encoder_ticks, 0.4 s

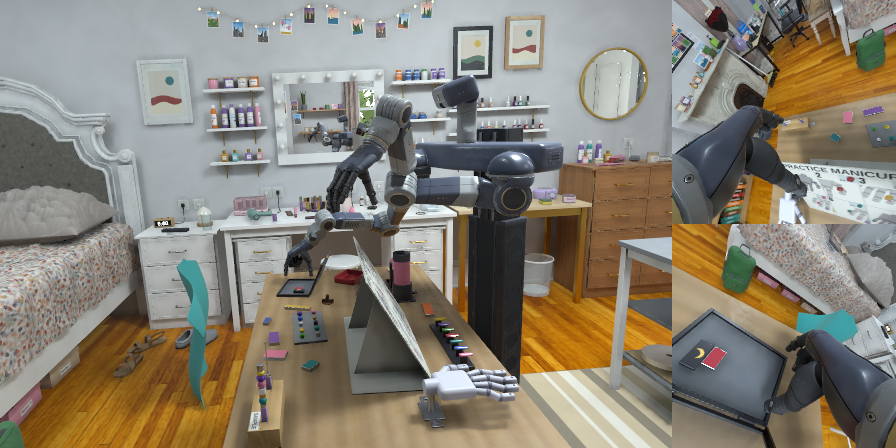R joints 97 50 -86 100 27 -70 41, 427 -491 40, 0 0 -100, 77 -64 0, 59, tips 15 -2 124, 15 100 125, 7 44 74, -10 40 66, -21 39 59. L joints -36 98 46 77 -63 -105 -30, 568 167 417, 0 0 -100, -100 0 0, 96, tips 15 12 123, 21 -106 124, 4 -106 125, -13 -107 122, -28 -104 102. Torso joints 537. Base. Camera 1115 1053 595, -48 -85 -21, -87 50 -5
3146,2617,1066,3180,2355,1252,2510,59,15,-2,124,15,100,125,7,44,74,-10,40,66,-21,39,59,1637,3167,2568,2923,1327,857,1701,96,15,12,123,21,-106,124,4,-106,125,-13,-107,122,-28,-104,102,537,0,0,2048

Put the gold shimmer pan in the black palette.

2880,2671,1148,3086,2328,1168,2664,70,16,-11,124,15,105,124,7,44,74,-10,41,65,-21,39,59,1637,3167,2568,2924,1327,856,1700,96,15,12,123,21,-106,124,4,-106,125,-13,-107,122,-28,-104,102,537,0,0,2048
